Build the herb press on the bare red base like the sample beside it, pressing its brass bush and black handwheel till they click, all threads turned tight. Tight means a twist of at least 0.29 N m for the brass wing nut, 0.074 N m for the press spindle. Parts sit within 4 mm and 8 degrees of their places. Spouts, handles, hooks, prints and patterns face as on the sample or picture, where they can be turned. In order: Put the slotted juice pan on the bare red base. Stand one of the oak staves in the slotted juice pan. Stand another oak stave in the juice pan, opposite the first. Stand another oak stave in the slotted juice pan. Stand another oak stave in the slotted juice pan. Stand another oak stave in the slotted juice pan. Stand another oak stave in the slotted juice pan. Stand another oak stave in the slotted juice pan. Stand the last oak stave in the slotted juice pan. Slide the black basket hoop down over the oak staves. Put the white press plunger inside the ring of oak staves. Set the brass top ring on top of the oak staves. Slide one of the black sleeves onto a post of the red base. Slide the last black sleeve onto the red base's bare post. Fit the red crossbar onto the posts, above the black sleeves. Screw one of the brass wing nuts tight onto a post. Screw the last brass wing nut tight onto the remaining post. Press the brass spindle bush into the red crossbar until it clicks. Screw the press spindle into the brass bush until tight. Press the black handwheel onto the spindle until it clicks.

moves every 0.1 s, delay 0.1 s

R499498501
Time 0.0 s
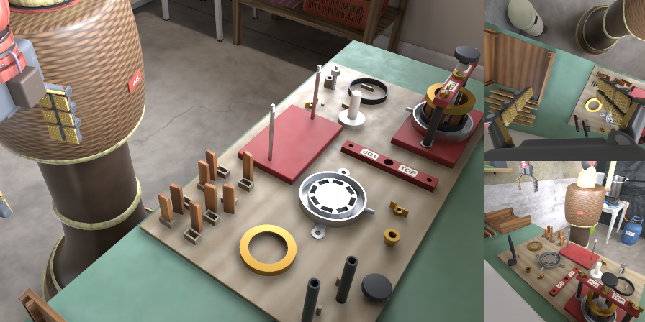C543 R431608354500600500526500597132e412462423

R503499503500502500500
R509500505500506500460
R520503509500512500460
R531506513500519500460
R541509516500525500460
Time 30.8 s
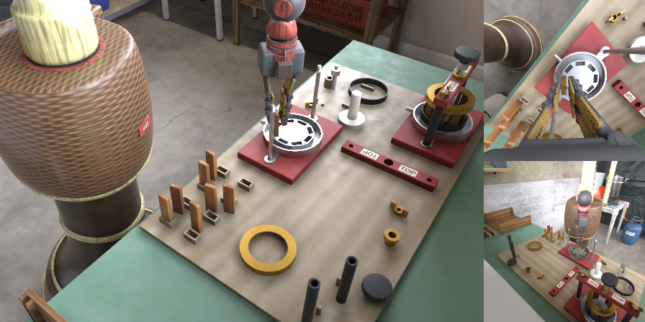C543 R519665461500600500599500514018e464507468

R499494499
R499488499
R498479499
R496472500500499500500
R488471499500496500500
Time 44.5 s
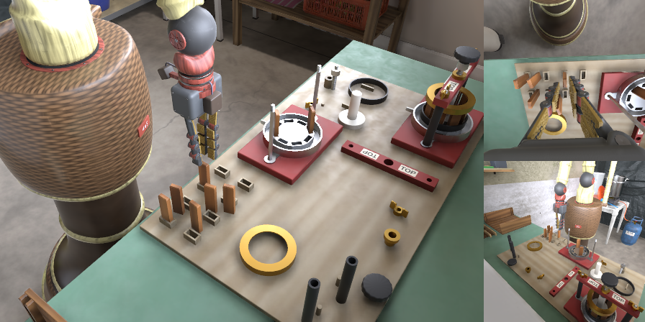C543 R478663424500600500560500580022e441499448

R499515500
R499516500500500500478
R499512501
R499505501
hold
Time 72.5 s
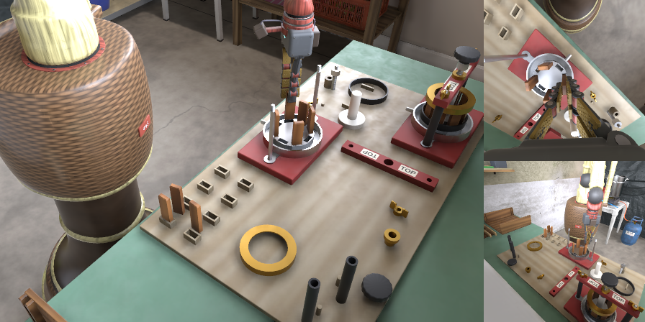C543 R528659473500600500486500599009e464506475

R499498499
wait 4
R499499499
R499501499
R499503499500499500500
R499504500
R499503500
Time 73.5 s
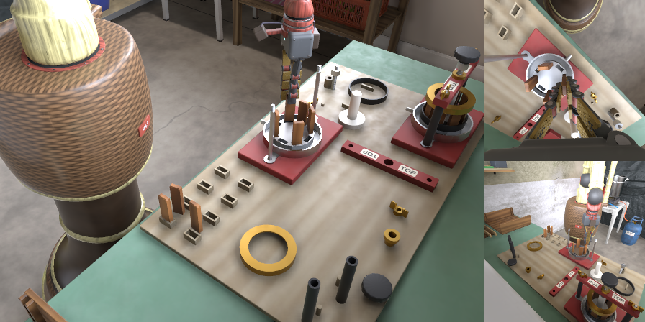C543 R528660473500600500485500599009e465507475

R498503499
R498503499
R499503499
R499503500
R499503500
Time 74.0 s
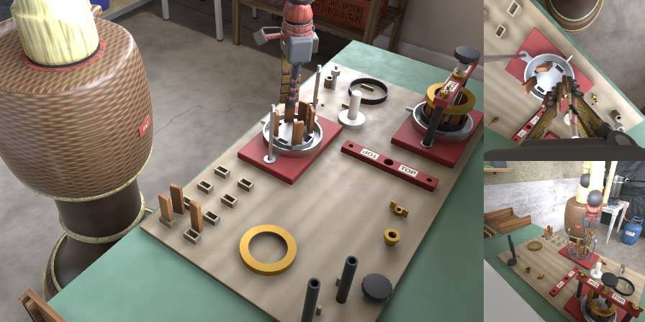C543 R528663473500600500485500599009e466508475

R499503499
R499503499
R499502499
hold
hold
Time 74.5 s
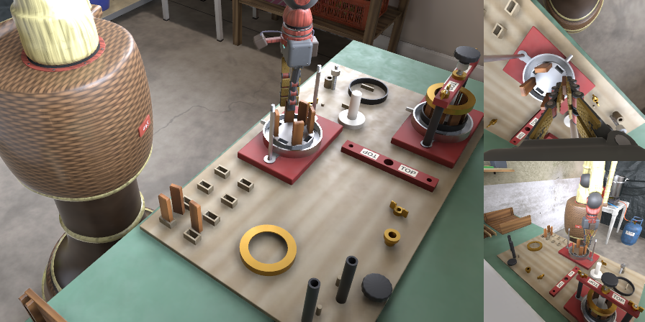C543 R528665473500600500485500599009e467510475

hold
R499499500500500499510
R499499500500500500509
R499498499500500500500
hold
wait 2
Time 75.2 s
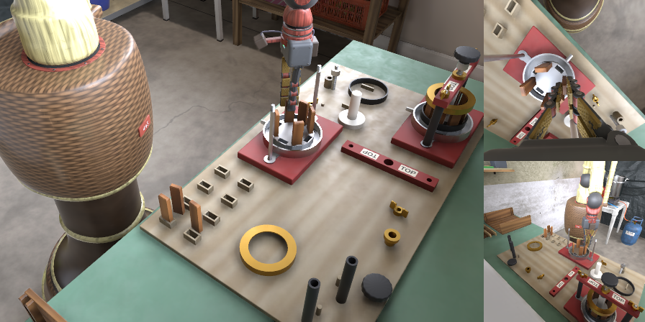C543 R528665473500600500485500599014e467510475

hold
hold
R499499500
hold
hold
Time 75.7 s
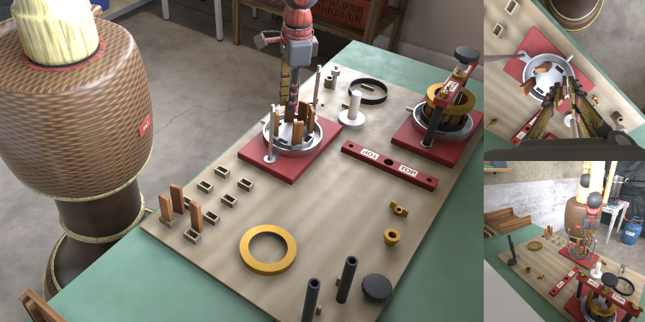C543 R528665473500600500485500599018e467510475

hold
hold
R499493499
R498487499
R498476498
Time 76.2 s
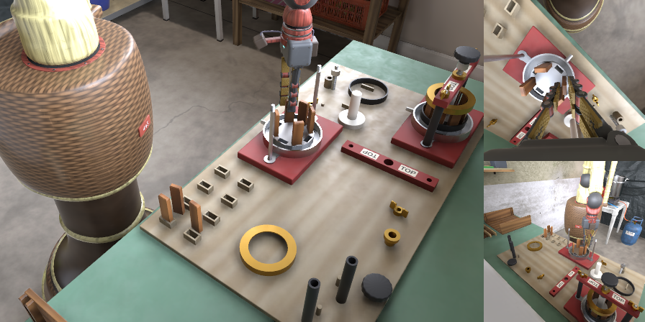C543 R528664473500600500485500599018e467509475

R495468497500501500500
R488467491500504500500
R478474483500507500504
R469486474500510500500
R462497467500513500500
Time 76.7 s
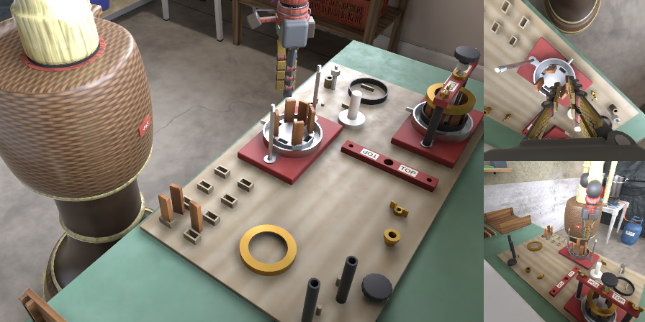C543 R523651470501600500491500600018e456500474

R459504463500514501500
R460505461500514501500
R461505458499515500500
R462505456499515500500
R465505455499515501500
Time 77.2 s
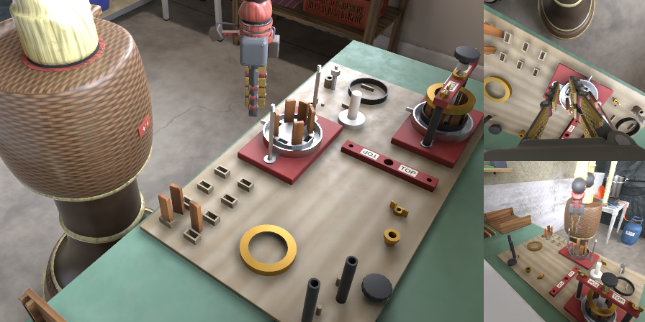C543 R503652450501600501516499599022e446496465

R468505454499515501500
R470505452499515501500
R472505450499515500500
R474505448499515500500
R476505448499514501500
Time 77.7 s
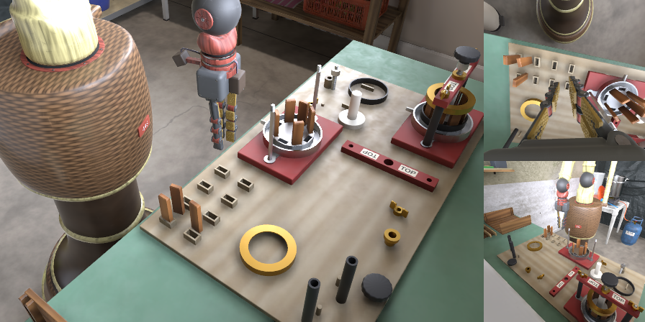C543 R487655426501600501542499591022e440496452

R480505448499514501500
R482506450499514501500
R487506458499511500500
R490507469498508500500
R495505482498505501500
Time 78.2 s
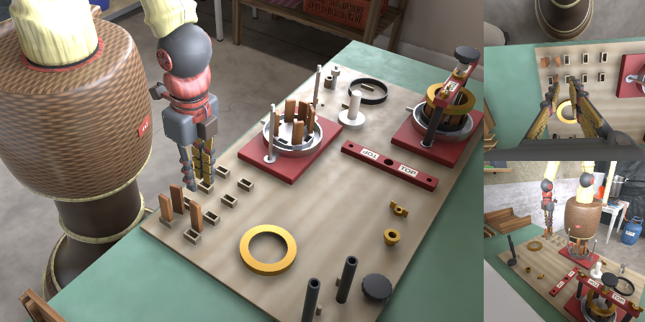C543 R477659400501600501563498578022e437500438

R498503493
R500501499
hold
hold
hold
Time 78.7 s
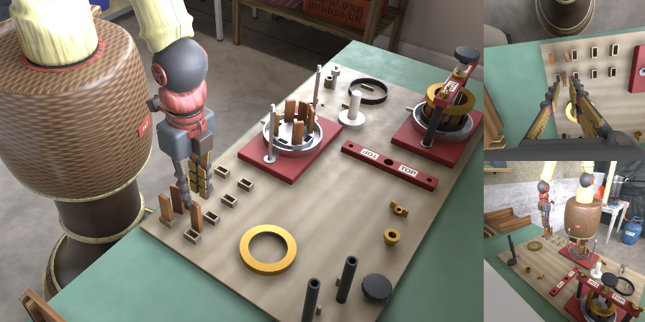C543 R476661395500600500566500575022e438502434

hold
hold
R500498502
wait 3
R499502502
R499507502
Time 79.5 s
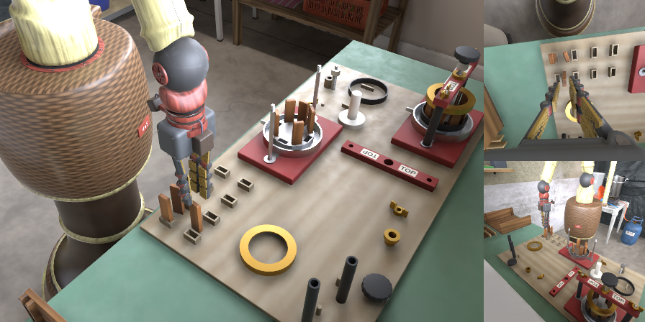C543 R476661396500600500566500575022e438502435

R499511501
R500513500
R500515501
R499516502500500499478
R499511501
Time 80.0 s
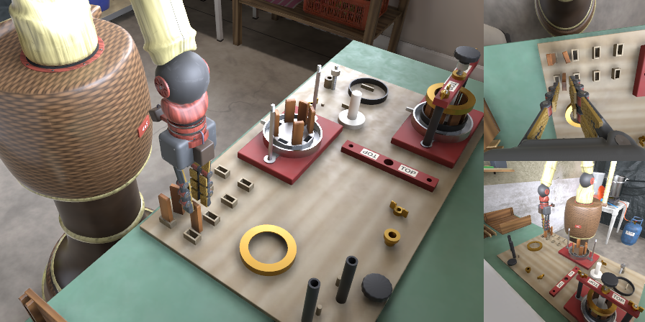C543 R476668396500600500566500575022e441506431

R499504501
hold
hold
hold
hold
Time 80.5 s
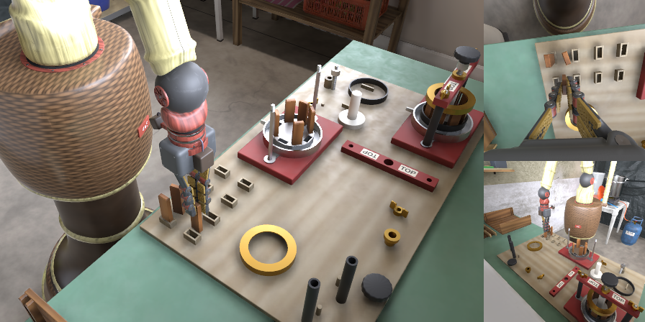C543 R476671396500600500566500575009e442509430

hold
R500494501
R501489501
R506482504500503500500
R514477508500508500500
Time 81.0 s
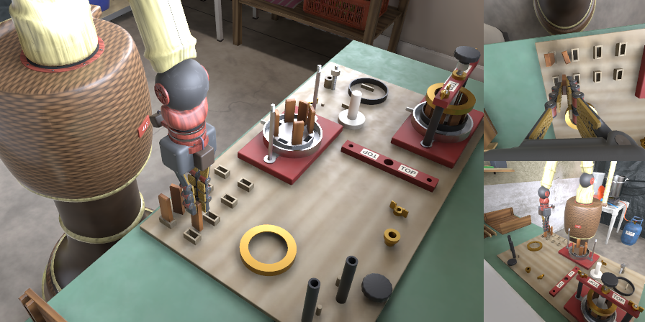C543 R476669396501600500566500575009e442507431

R526475514500514501500
R535477519500519501500
R541479523500522500500
R542481526501523499500
R542481528501524499500
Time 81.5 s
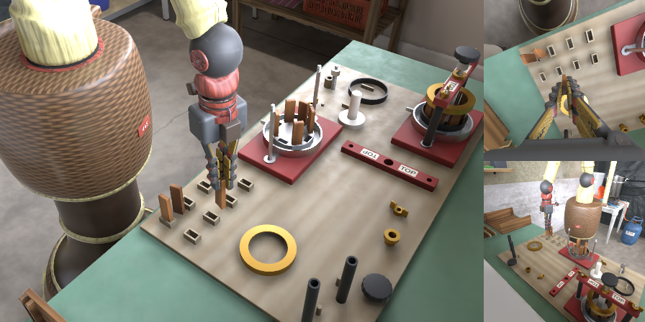C543 R491658403499600499584501555009e445502440

R540482530501525499500
R539481532500526499500
R537481534500526499500
R536481536500525499500
R534481537501525499500
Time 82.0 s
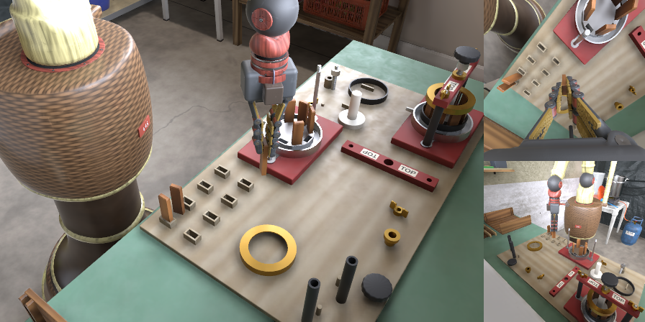C543 R512649419500600499599501513009e451500450

R531481538501525500500
R530481539501525500500
R528481541501525499500
R526483542501524499500
R522487540500522499500
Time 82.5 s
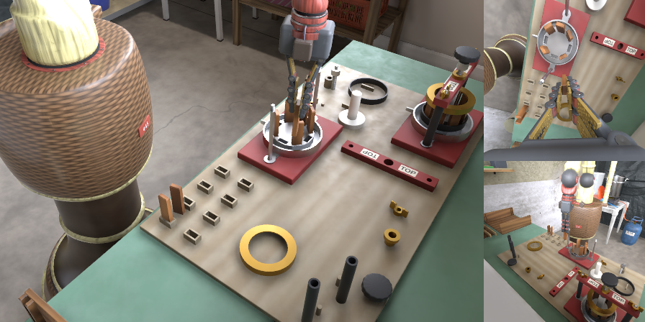C543 R529640440499600499595500468009e455499461

R519495535500520499500
R512511526501515500500
R507526515501509500500
R502538506501504499500
R500540501
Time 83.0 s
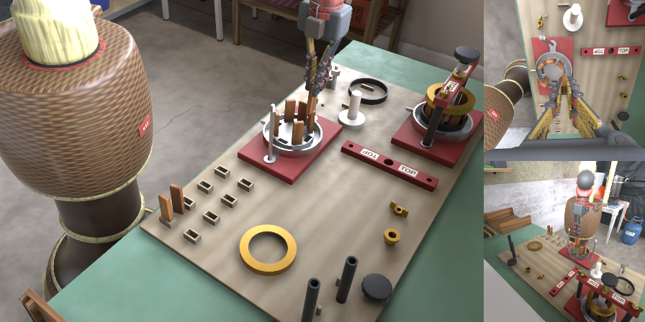C543 R538642456499600499581501441009e462502468

R498533499
R497523499
R498512500
R499505500
R499500499500500500500
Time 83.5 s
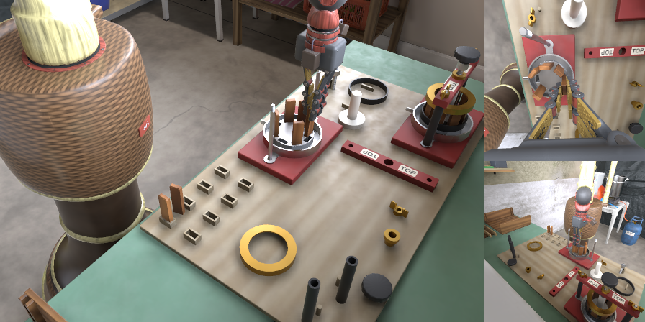C543 R539658457500600500580500440009e469510467

hold
hold
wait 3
R498499498
hold
hold
